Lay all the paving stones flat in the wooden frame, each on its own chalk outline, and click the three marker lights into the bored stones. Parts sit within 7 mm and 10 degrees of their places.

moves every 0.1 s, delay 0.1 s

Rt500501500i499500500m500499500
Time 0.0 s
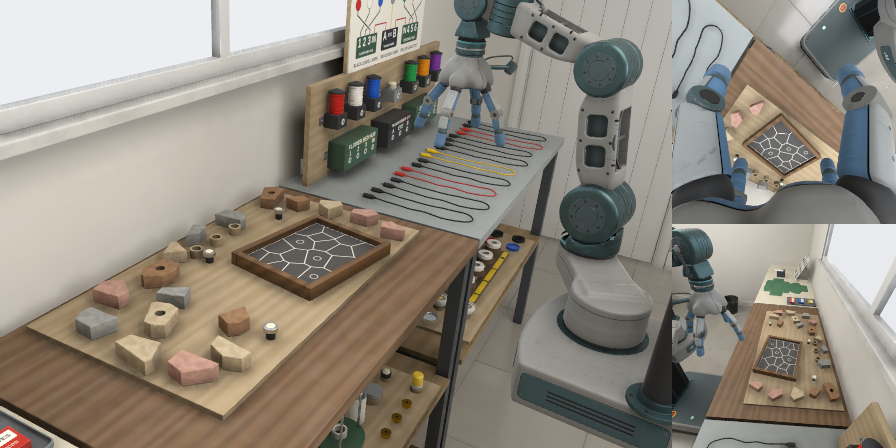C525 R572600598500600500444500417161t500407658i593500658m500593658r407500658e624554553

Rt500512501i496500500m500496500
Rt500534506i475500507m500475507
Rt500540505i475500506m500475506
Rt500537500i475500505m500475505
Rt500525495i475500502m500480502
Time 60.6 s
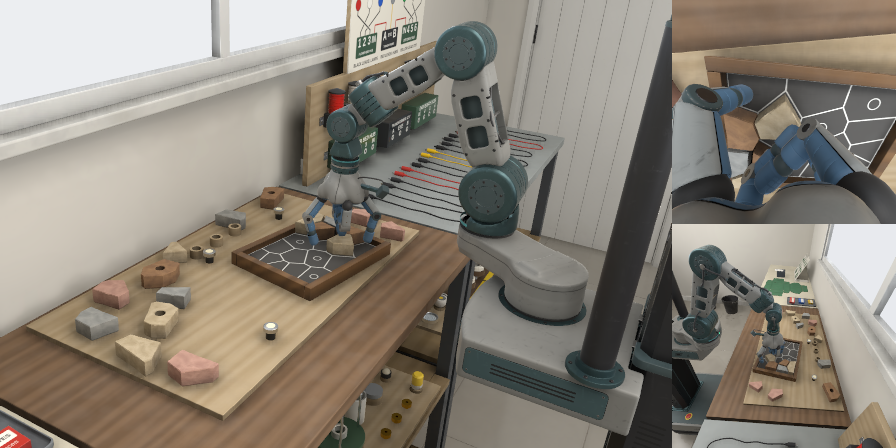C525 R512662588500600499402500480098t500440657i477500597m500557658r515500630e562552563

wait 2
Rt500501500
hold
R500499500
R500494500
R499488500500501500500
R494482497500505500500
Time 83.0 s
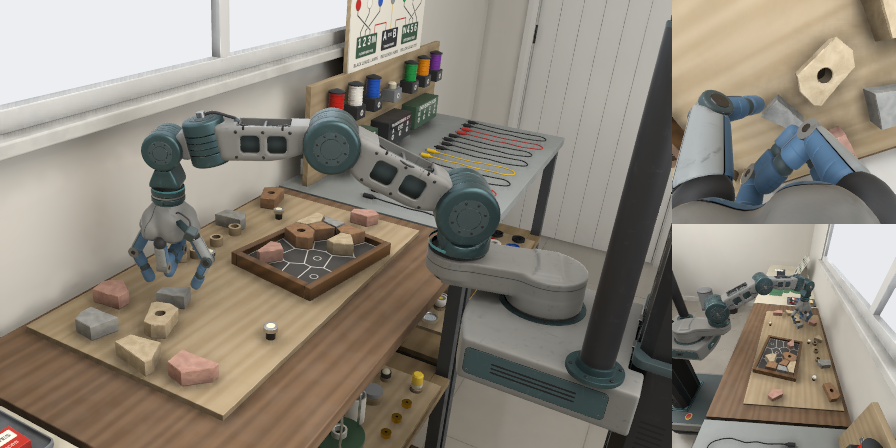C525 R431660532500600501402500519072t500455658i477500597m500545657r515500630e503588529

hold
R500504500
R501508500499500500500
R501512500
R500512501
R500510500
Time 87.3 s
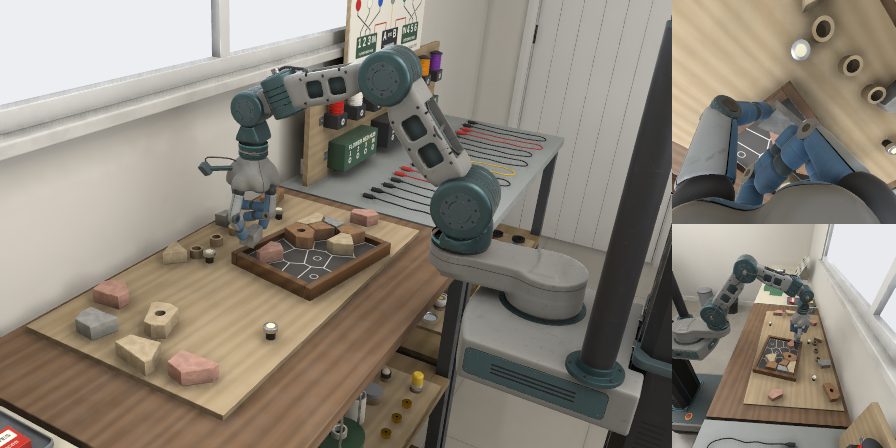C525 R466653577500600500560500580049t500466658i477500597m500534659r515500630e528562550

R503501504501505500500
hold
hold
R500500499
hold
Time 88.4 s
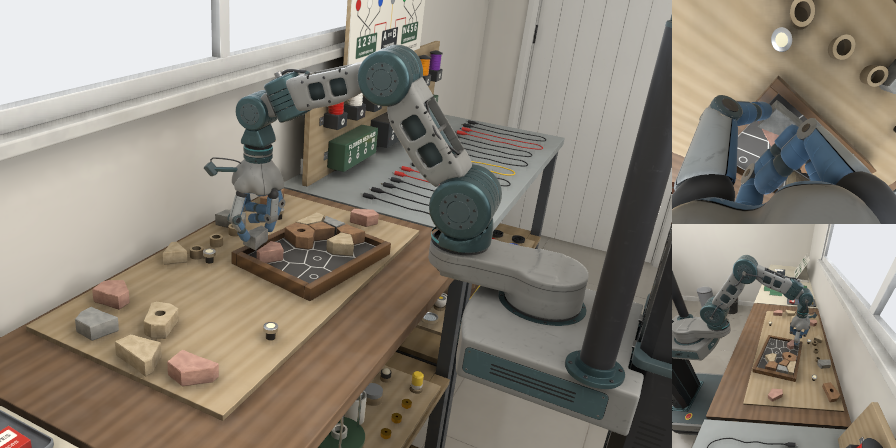C525 R467656578500600500565500576049t500466658i477500597m500534659r515500630e528563551

R500505500
R500505500
R500505500
R500505500
R500505500
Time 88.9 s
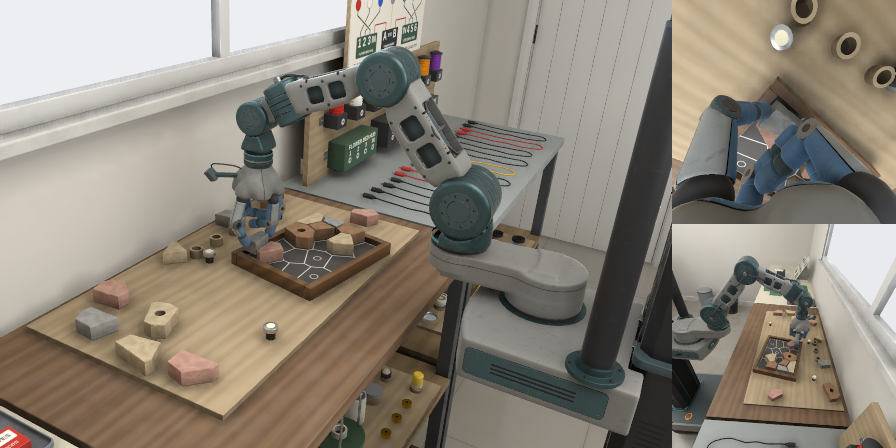C525 R467659578500600500565500576049t500466658i477500597m500534659r515500630e527564551

R500505500
R500505500
R500505500
R500506500
R501505500
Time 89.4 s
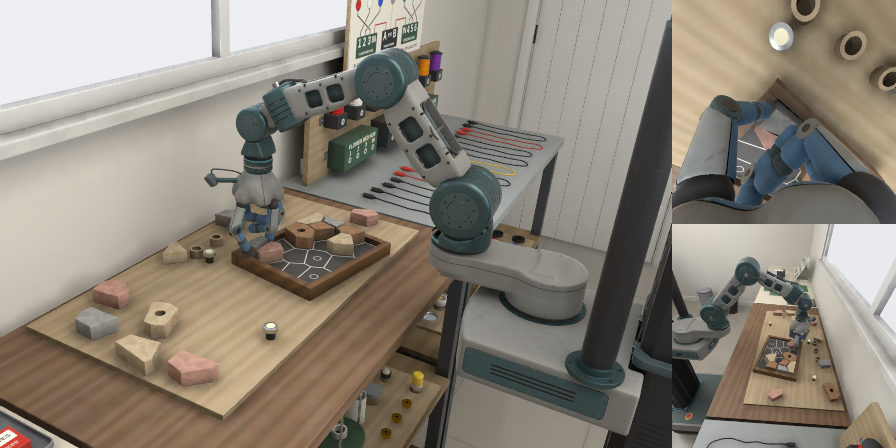C525 R467662578500600500565500576049t500466658i477500597m500534659r515500630e526565552

R500503500
Rt500502500m500498499
R500501500t500503499m500497497
R500500500t500505499m500495497
Rt500507498m500492496
Rt500508498m500489496
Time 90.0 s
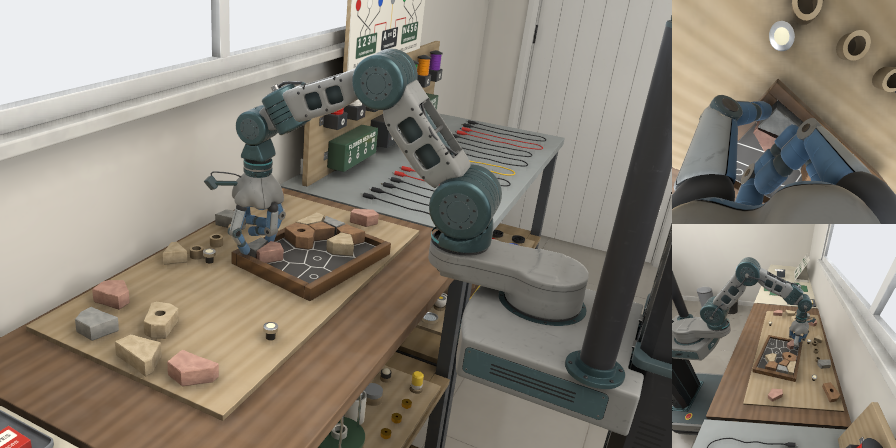C525 R467663578500600500565500576051t500466658i477500597m500536657r515500630e526565552

Rt500508497m500486496
hold
hold
Rt500475499m500516500
Rt500474499m500515499
Rt500473499m500515500
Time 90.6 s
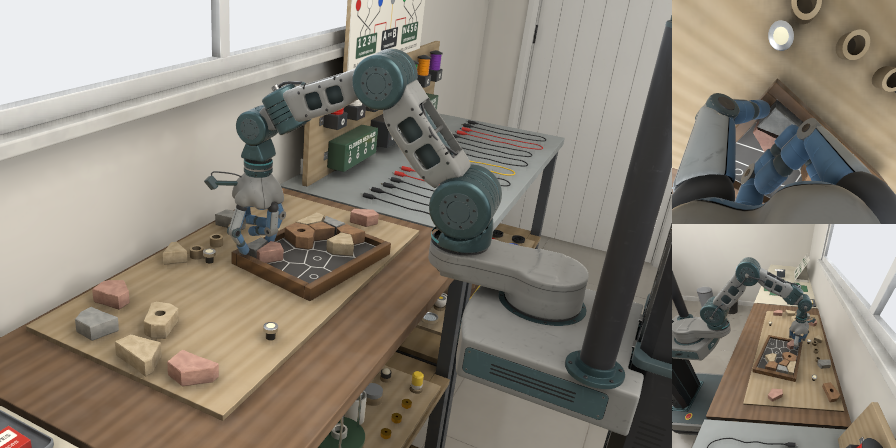C525 R467663578500600500565500576076t500449657i477500597m500544657r515500630e526565552

Rt500489499m500513499
Rt500502500m500507500
Rt500507501m500503500
Rt500507501
hold
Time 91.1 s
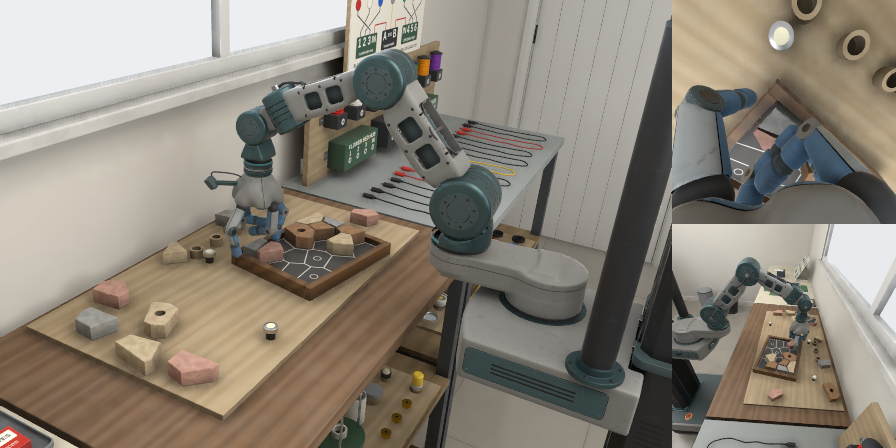C525 R467663578500600500565500576092t500444657i477500597m500554657r515500630e526565552

hold
hold
R501494500
R500487499500499500500
R499482493500496500500
R498481484500491500500
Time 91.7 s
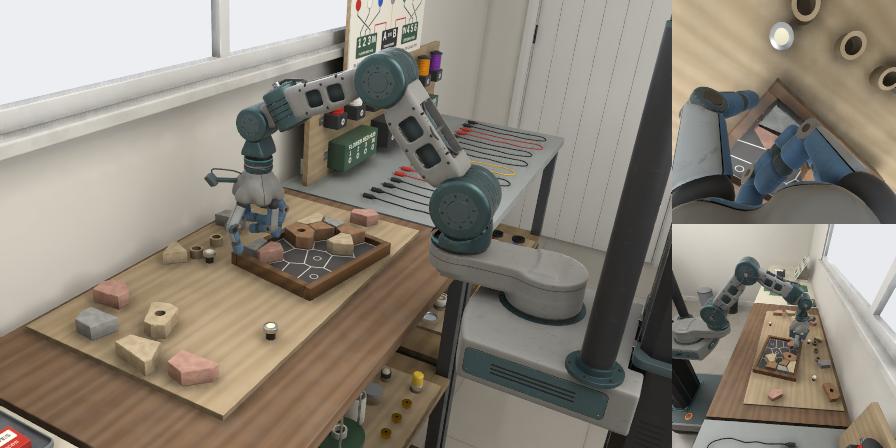C525 R467659578500600500565500576089t500446657i477500597m500554657r515500630e527563551

R495484468500482500500
R493489454500474500500
R492495445500470500500
R491498442500468500500
R491500441500467500500
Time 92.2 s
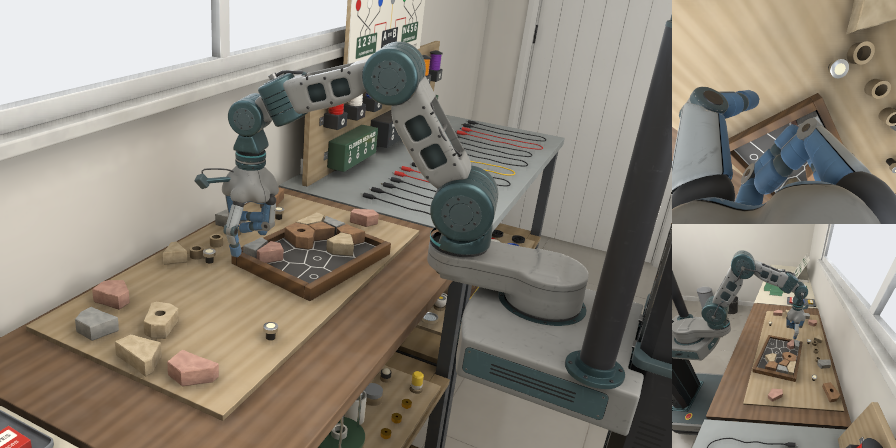C525 R464653556500600500528500596089t500446657i477500597m500554657r515500630e528560539

R491500441500466500500
R491500441500466499500
R491500442500467499500
R491500441500467500500
R491500441500467501500
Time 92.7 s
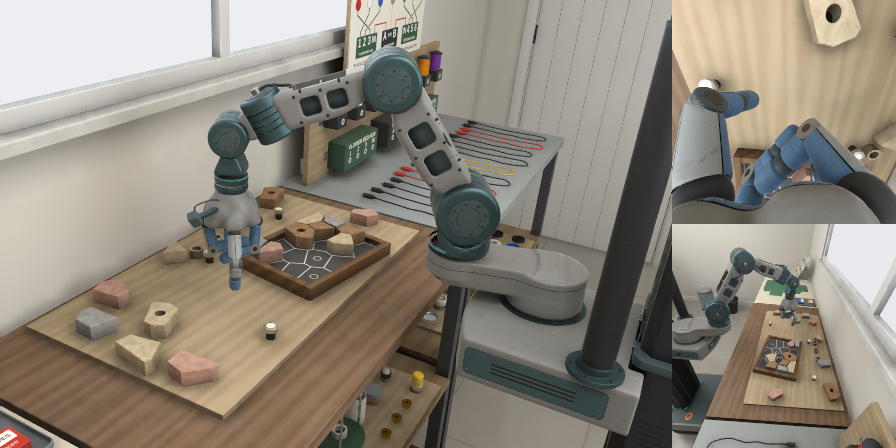C525 R459653528500600500473500596089t500446657i477500597m500554657r515500630e526560527

R492501441500467500500
R491503441499467500500
R491506441499467500500
R491509443500468500500
R492511450500472500500
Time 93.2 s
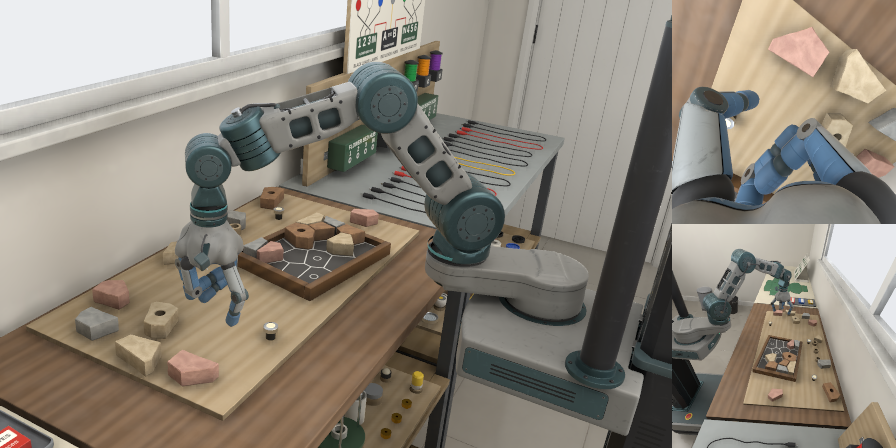C525 R454655493500600500418500558089t500446657i477500597m500554657r515500630e519566509

R494512459500477500500
R496511473499484501500
R497508483499490501500
R499504493
hold
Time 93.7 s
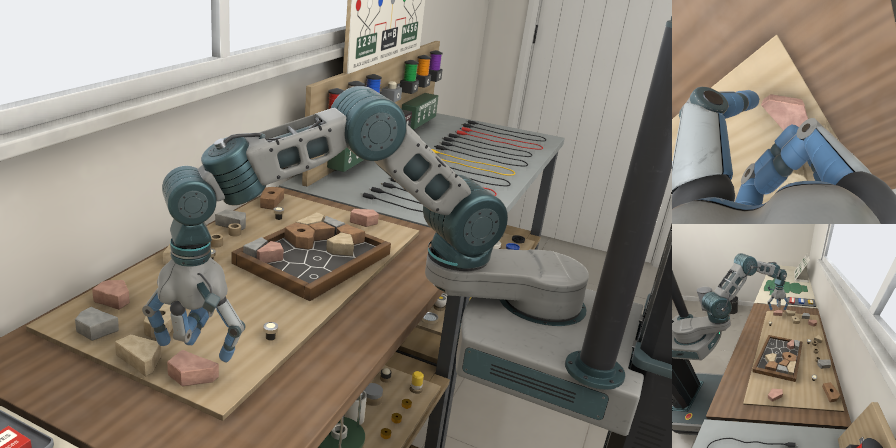C525 R451660477500600500404500528089t500446657i477500597m500554657r515500630e515572501

R500500500
hold
hold
R500504500
R500509500500501500500
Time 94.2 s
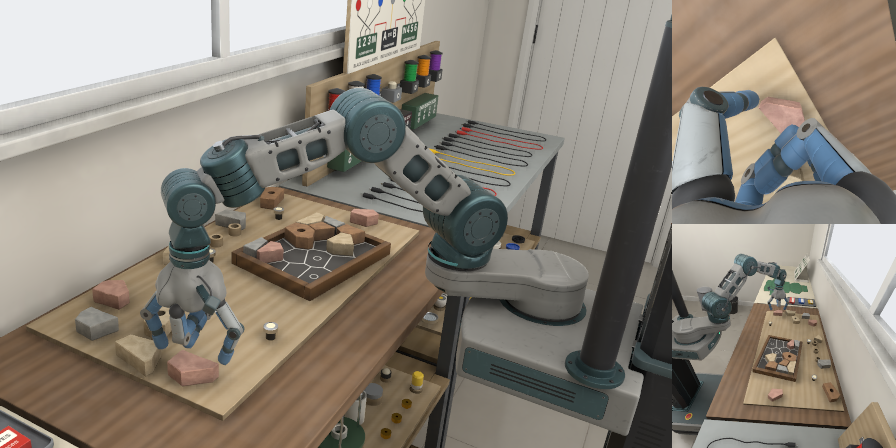C525 R451660477500600500404500528089t500446657i477500597m500554657r515500630e515572501

R500513500
R500513500500501500500
R500509500
R500506501
R500503501
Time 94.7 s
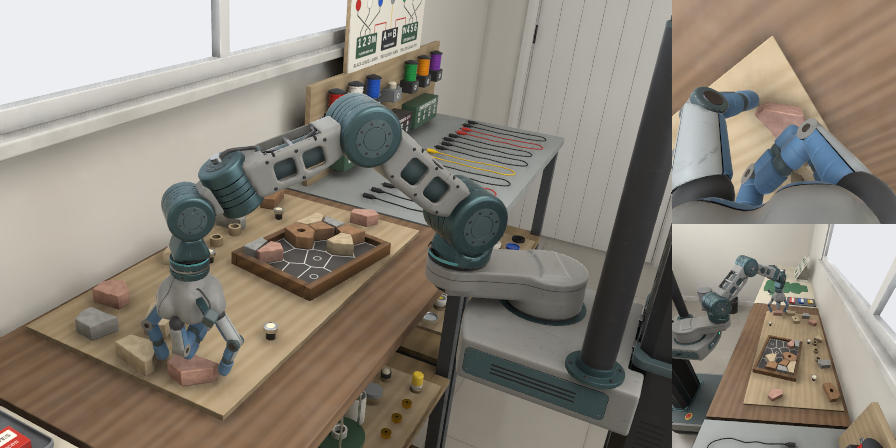C525 R451666477500600500405500530089t500446657i477500597m500554657r515500630e513574500

R500501500
hold
hold
Rt500511500m500489500
hold
hold
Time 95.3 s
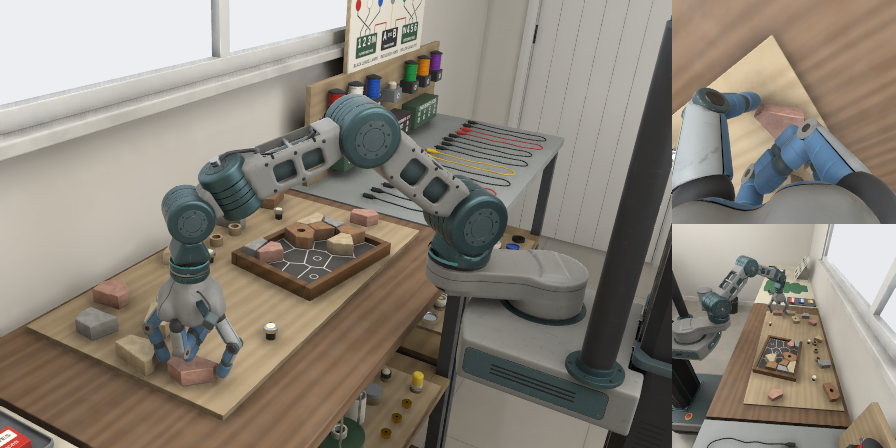C525 R451667477500600500405500530079t500452658i477500597m500549657r515500630e513574500

Rm500495500
Rt500504499m500492500
Rt500506499m500489500
Rt500508499m500487499
Rt500509499m500485498
Rt500511499m500484497
Rt500513498m500483495
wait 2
R500494500
R500485501
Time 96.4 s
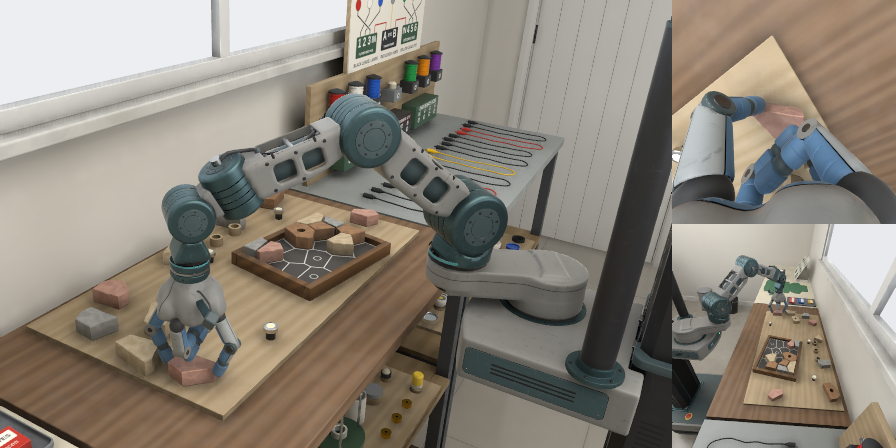C525 R451666477500600500405500530070t500456658i477500597m500545659r515500630e514573500

R504476506500503500500
R509472514500506500500
R517473527500512500500
R524477538500517500500
R529483545500520499500
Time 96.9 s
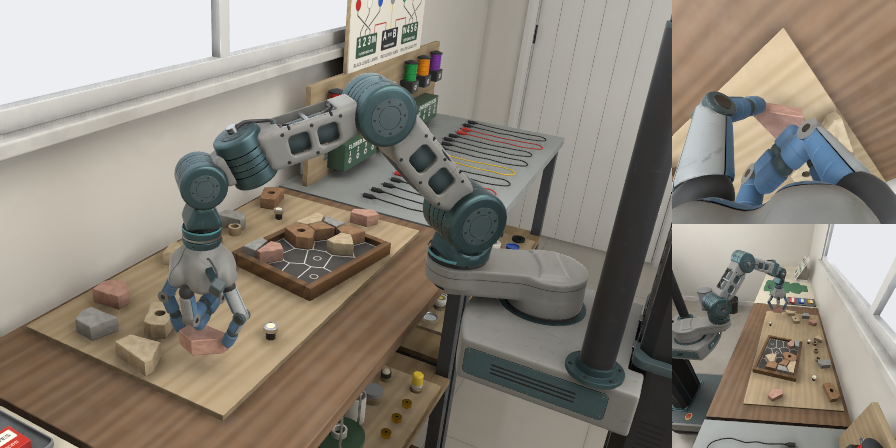C525 R456654485499600500409499542070t500456658i477500597m500545659r515500630e519566505

R531489547500521499500
R532495548500521499500
R532498549500521499500
R532499549500522500500e528487529
R531500548500522500500e528489528
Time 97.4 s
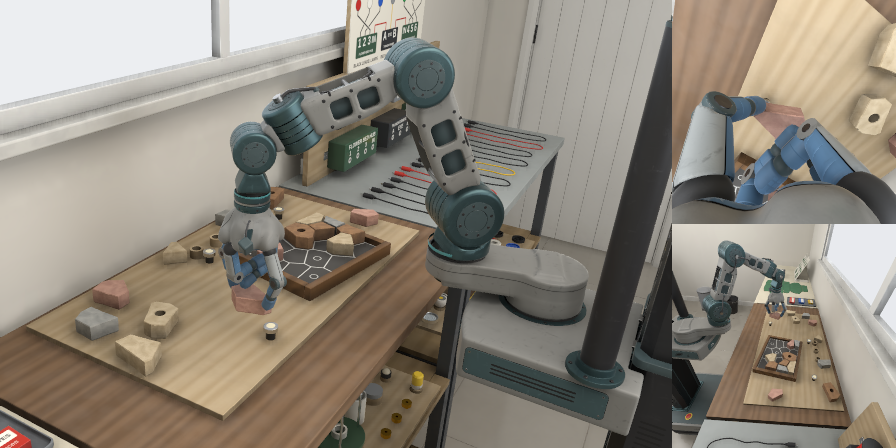C525 R473651510500600500432500573070t500456658i477500597m500545659r515500630e535555521

R532499549500521499500
R531499548500521499500
R531499548501521499500
R532500548501522499500
R532500548500522500500
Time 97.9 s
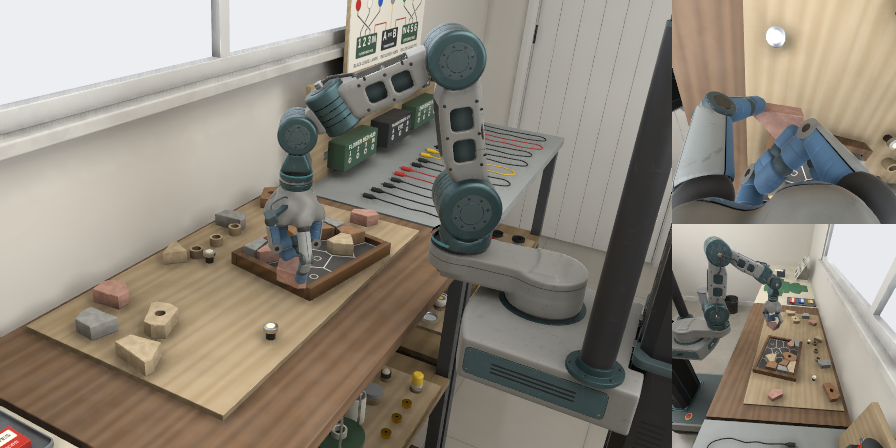C525 R491651538500600500470500595070t500456658i477500597m500545659r515500630e554549535

R531499548500521500500
R531499548500521499500
R531499548500521499500
R532500548500522500500
R532501548501522500500
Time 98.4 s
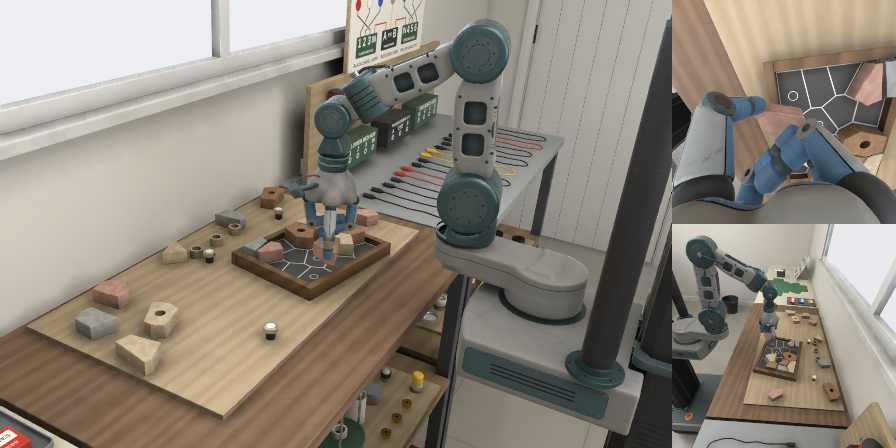C525 R506651561500600499505501600070t500456658i477500597m500545659r515500630e564548541

R531502548501521499500
R530503547500520499500
R527504542500518500500
R522505534501515500500
R515504522501511500500
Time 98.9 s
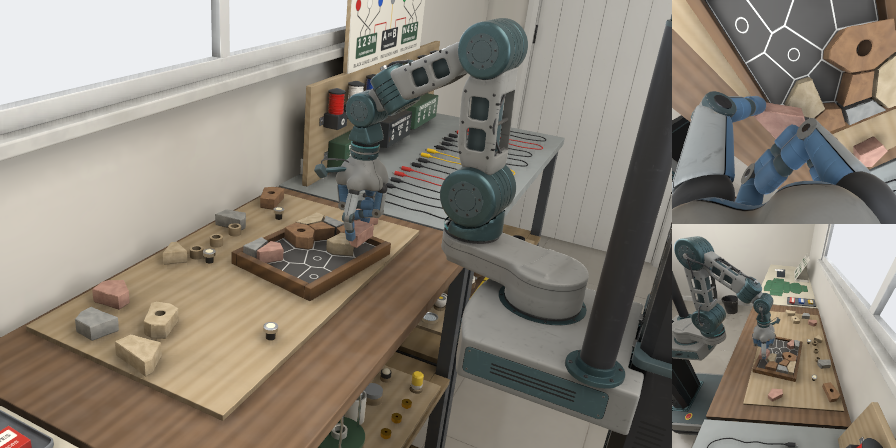C525 R522653585499600499541501591070t500456658i477500597m500545659r515500630e571548548

R508503514501506500500e503501509
R504501506500503500500
R502500502500501499500
hold
hold
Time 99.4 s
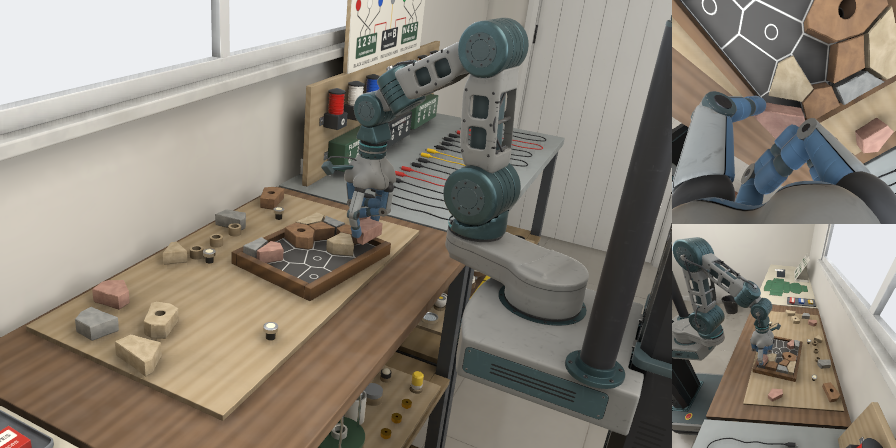C525 R526654590500600500548500588070t500456658i477500597m500545659r515500630e571548552

hold
R499501499
R499502499500501501500
R499503499
R500504500
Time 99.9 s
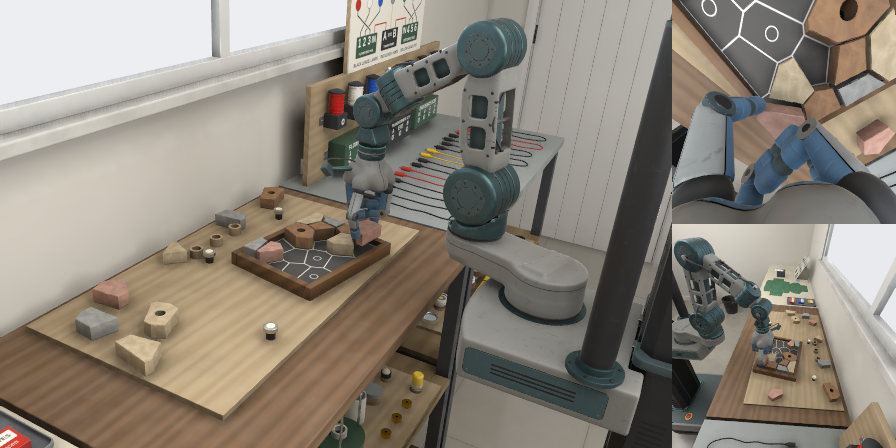C525 R525655590499600500549500587070t500456658i477500597m500545659r515500630e571548552

R500505500
R500505500
R500504500
R500505500
R500505500
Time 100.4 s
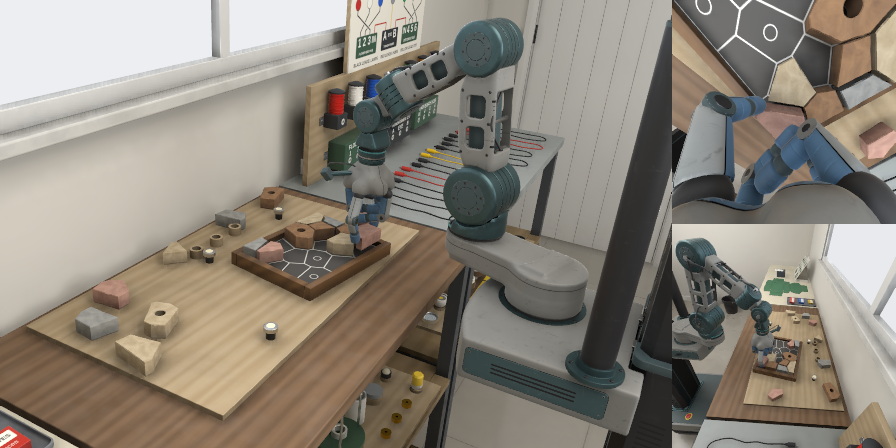C525 R525658590499600500549500587070t500456658i477500597m500545659r515500630e570549553

R500505500
R500504500
R500505500
R500505500
R500505500
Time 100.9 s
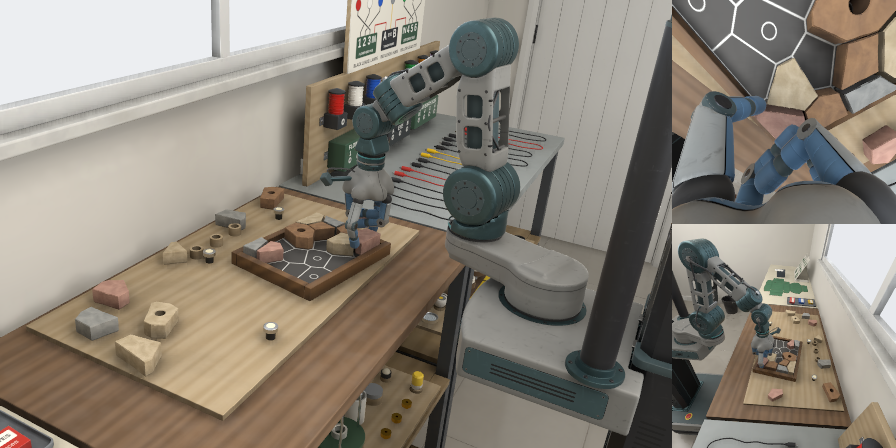C525 R525661590499600500549500587070t500456658i477500597m500545659r515500630e568549554

R500504500
R500504500
hold
hold
R500500500
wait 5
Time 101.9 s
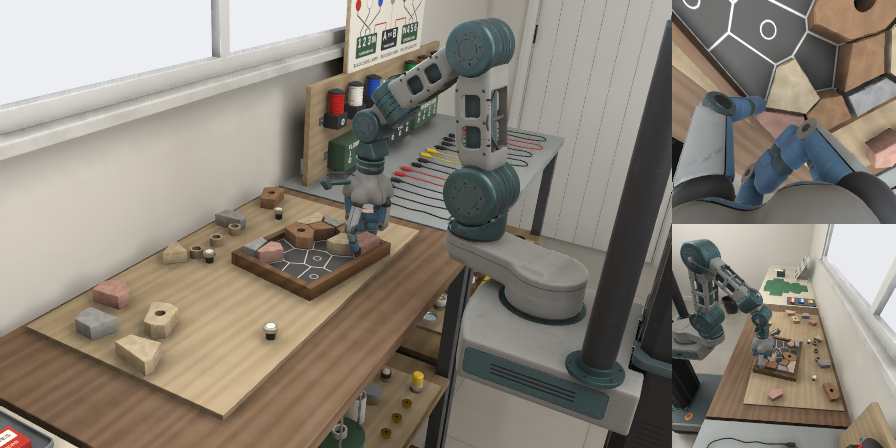C525 R525662590499600500549500587070t500456659i477500597m500545658r515500630e567549555

Rt500484499m500507500
Rt500474498m500511500
Rt500472496m500514499
Rt500494499m500506500
Rt500511501m500499500
Rt500516502m500495500
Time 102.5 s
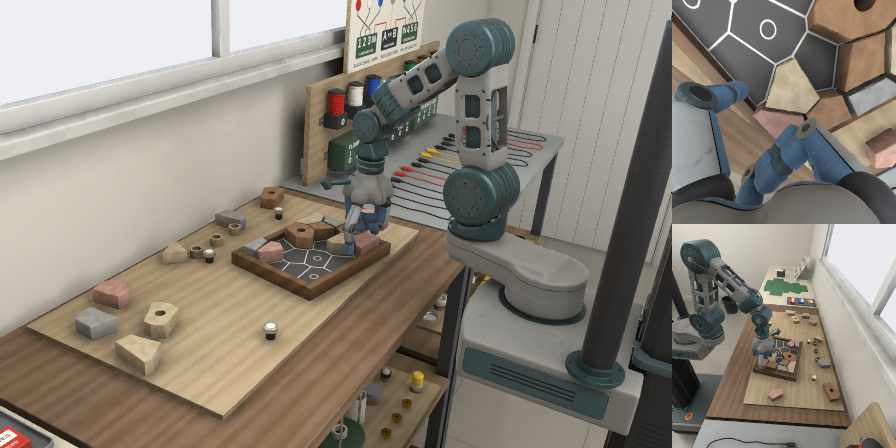C525 R525662590499600500549500587104t500433656i477500597m500556658r515500630e567549555

Rt500511501
Rt500506500
hold
hold
hold
R500494499
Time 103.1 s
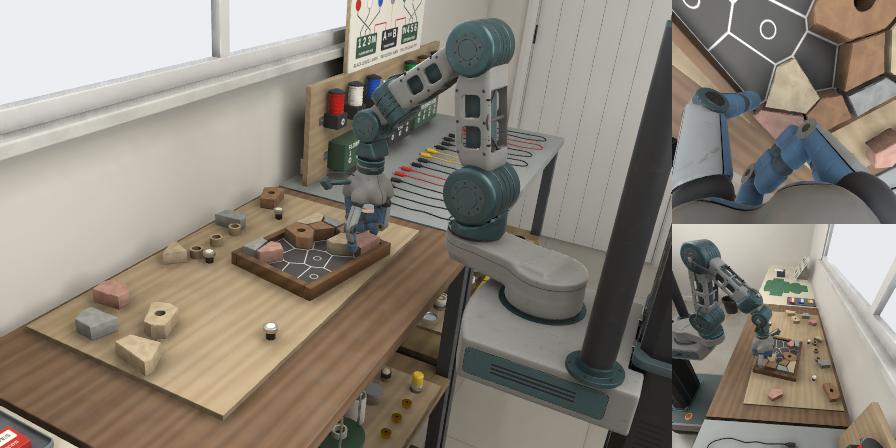C525 R525662590499600500549500587085t500448658i477500597m500552658r515500630e567549555

R500487499
R495482494
R489481488501500501500
R478484476
R468490466501500501500
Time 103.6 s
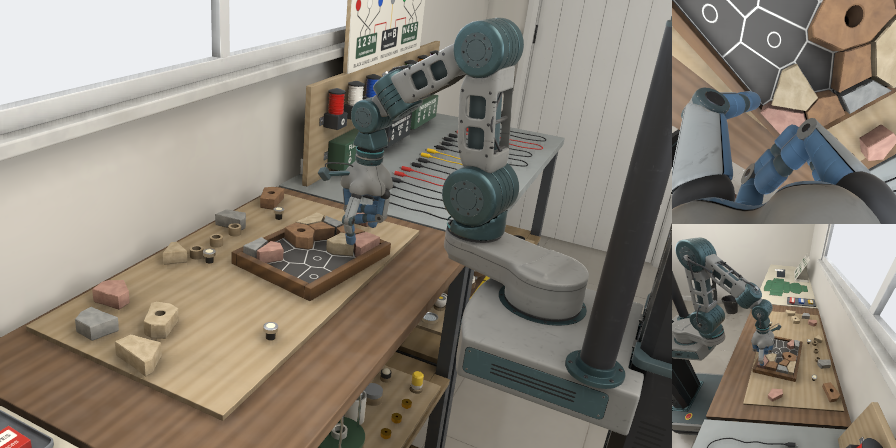C525 R523656588499600501549500587085t500448658i477500597m500552658r515500630e570548551

R461496459501500502500
R459499457501501503500
R460499456501501503500
R459500456501500502500
R458500455501500502500
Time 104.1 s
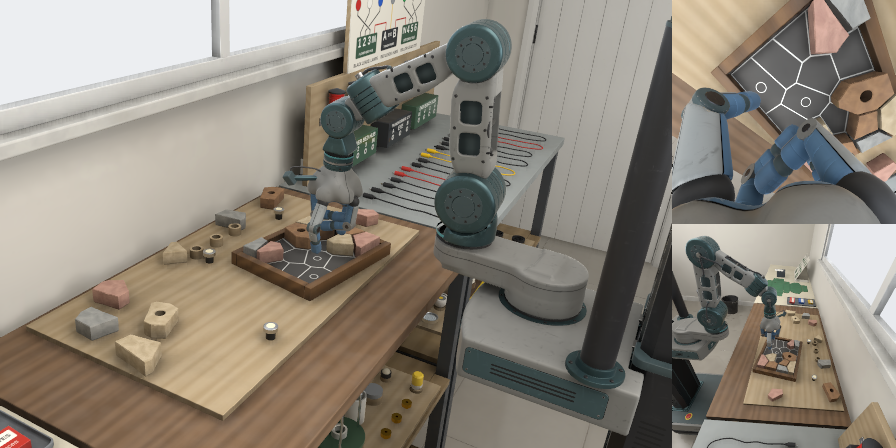C525 R503653567495600503550500587085t500448658i477500597m500552658r515500630e562548541

R459500455501500503500
R460500456501500503500
R459500456501500503500
R458500456501500503500
R459500456502500503500
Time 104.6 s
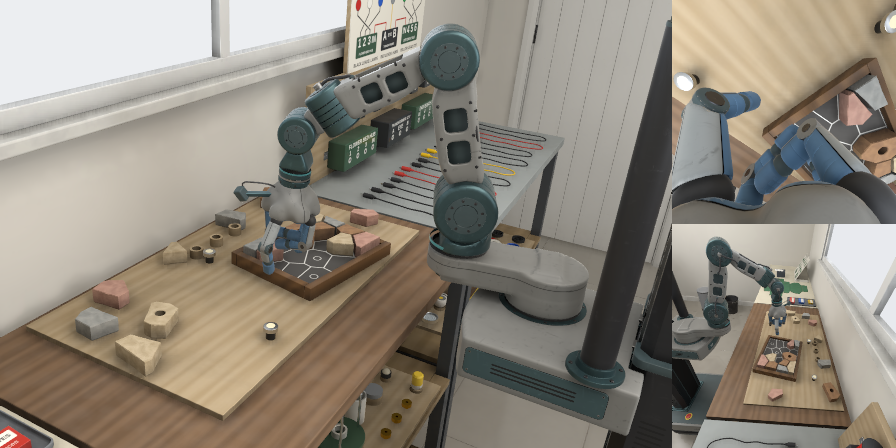C525 R479653541491599505550500587085t500448658i477500597m500552658r515500630e544551529

R460500456502500503500
R459500455501500503500
R459500456501500503500
R459500457501500503500
R459501456501500503500
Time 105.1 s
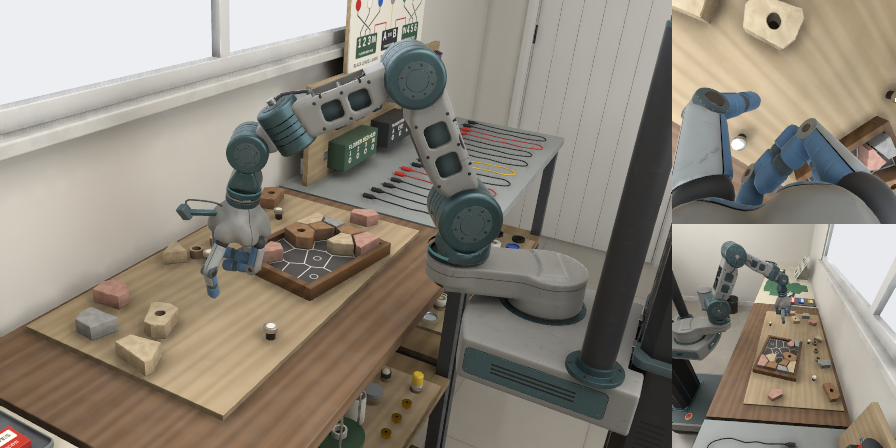C525 R459653520487599508550500586085t500448658i477500597m500552658r515500630e531556518

R459503456502500503500
R459507456502500504500
R460509457
R465511463501500503500
R471512470501500503500
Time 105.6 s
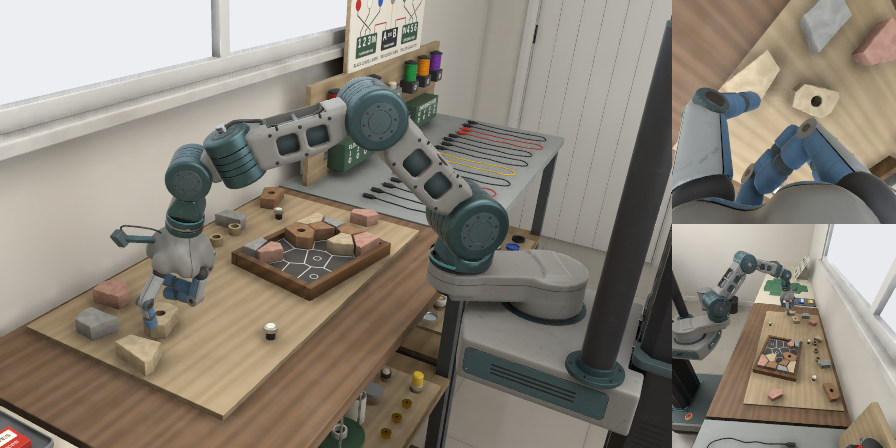C525 R437656496483598510551499586085t500448658i477500597m500552658r515500630e515570502

R480511479
R488508488
R494504496
R498501500500500501500
hold
